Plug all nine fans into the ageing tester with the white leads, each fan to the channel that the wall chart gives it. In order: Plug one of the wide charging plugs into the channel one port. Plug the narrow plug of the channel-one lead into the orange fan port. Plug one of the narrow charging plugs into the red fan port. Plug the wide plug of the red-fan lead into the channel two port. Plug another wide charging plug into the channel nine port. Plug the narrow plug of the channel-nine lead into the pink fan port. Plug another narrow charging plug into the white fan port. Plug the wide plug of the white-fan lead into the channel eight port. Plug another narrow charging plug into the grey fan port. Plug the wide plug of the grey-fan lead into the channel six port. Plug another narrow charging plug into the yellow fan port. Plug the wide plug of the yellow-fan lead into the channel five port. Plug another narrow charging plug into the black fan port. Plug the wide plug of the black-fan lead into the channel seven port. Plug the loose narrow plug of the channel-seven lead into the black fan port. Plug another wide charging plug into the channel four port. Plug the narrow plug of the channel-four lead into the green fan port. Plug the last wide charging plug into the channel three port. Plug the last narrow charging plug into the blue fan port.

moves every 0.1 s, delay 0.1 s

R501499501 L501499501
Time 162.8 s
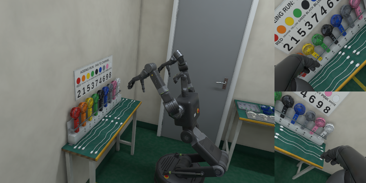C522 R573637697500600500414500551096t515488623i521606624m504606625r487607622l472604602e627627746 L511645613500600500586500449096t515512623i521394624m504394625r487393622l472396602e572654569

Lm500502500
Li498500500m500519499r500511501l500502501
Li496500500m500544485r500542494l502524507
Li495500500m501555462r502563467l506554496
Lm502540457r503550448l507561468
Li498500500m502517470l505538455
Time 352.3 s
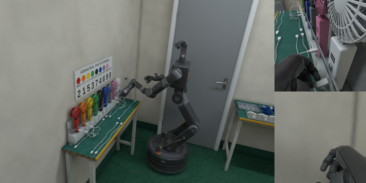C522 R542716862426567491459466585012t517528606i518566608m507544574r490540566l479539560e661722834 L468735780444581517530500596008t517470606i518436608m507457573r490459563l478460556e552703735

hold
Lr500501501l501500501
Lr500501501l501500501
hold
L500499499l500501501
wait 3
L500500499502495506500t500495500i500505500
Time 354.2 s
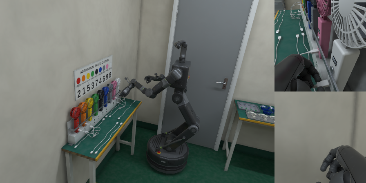C522 R543716862426567491459466584012t517528606i518566608m507544574r490540566l479539560e661722834 L468735779443580519528498596000t517465606i518443608m507456570r490460562l479460556e552703734

L493499502507496498500m500500497r500500497l500500498
hold
L495498502502499500500m500500497r500499497l500499498
L495498501
Lm500500497l500499498
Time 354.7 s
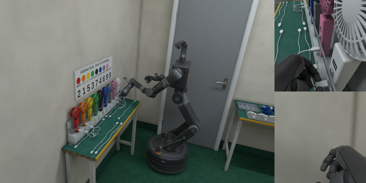C522 R543716862426567491459466584012t517528606i518566608m507544574r490540566l479539560e661722834 L468735779444580522523490597000t515464605i518443607m507456565r490459558l478459553e552702735

hold
L494498501501499500500m500499498r500499499l500499499
L493498502501498500500
L491498503501497500500
L490498503502497500500r499499499
L491497503502498500500
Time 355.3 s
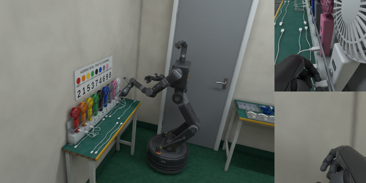C522 R543716862426567491459466584012t517528606i518566608m507544574r490540566l479539560e661722834 L467735780444580521521489597000t515464605i519443607m507455562r490458556l478458551e551701737

L493498502
hold
L494498502500500500500
hold
hold
L496498501500502501500
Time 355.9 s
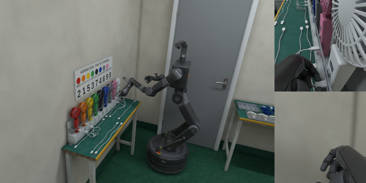C522 R543716862426567491459466584012t517528606i518566608m507544574r490540566l479539560e661722834 L466735780444580521519488598000t514464605i519443607m507455562r490458556l478458551e551701738

L499498500499504501500
L501499499498505501500
L503499499498505501500
L502499499498504501500
L500499500e497498496
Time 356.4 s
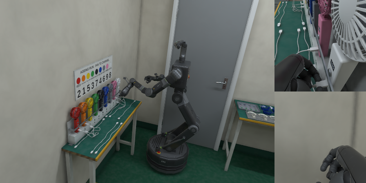C522 R542716862426567491459466585012t517528606i518566608m507544574r490540566l479539560e661722834 L467735780444580522524490596000t516464606i519443607m507455562r490458556l478458551e552702735

L499499500500500500500e496497499
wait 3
Rt500498500i500502500 Lt503486492i503514492
Lt501495498i501505498
Lt500501500i500499500
Lt500501500
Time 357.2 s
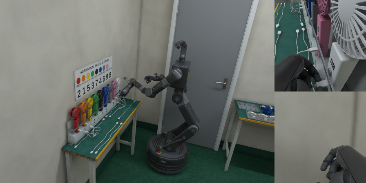C522 R542716862426567491459466585014t517527606i518568608m507544574r490540566l479539560e661722834 L467735780444580522526491596000t516464606i519443607m507455562r490458556l478458551e551702734

Lt501502500i500499499
Lt501503500i500499500
Lt500505500i499495500m500500502r500501501l500501501
Lt500504500i499494500m500501506r501503503l500500503
Lt500502500i499496500m500502507r500501506l500501504
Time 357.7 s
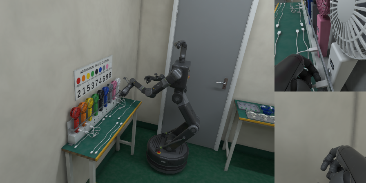C522 R542716862426567491459466585015t517526606i518568608m507544574r490540566l479539560e661722834 L467735780444580522526491596008t516470606i518438607m507455564r490458557l478458552e551702735

Lt501500500m500501507r500501505l501502506
L501499499m499500506
L506496497498501500500r500500502l500500502
L513494495496503501500m500499503r500500502l500500502
L520491492495505502500r500500502
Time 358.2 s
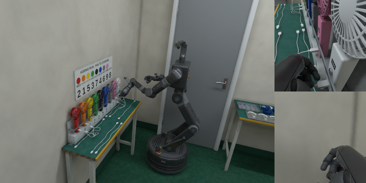C522 R542716862426567491459466585015t517526606i518568608m507544574r490540566l479539560e661722834 L468734779444580522527493596009t517470606i518435607m506457573r490460563l478460558e551702734

L525488490494506502500i500501500r500500502
L527488490495510501500r500500502
L526488490497514499500
L526489489498517497500e507508463
L526488488498519497500l501501500e506505460
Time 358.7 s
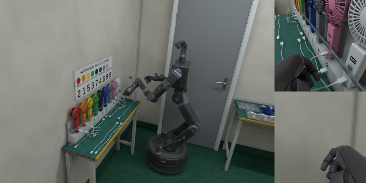C522 R542716862426567491459466585015t517526606i518568608m507544574r490540566l479539560e661722834 L481728775447581525543500590009t517470606i518436608m507456574r490460566l478460559e556709723

R498500498500498499500 L525488485498519498500e507503458
R496501496501496497500 L523488483499519499500
R492503493501493493500 L520489479498517504500
R489505490502491490500 L517491476498516509500
R487507488502488488500 L514492473498515513500
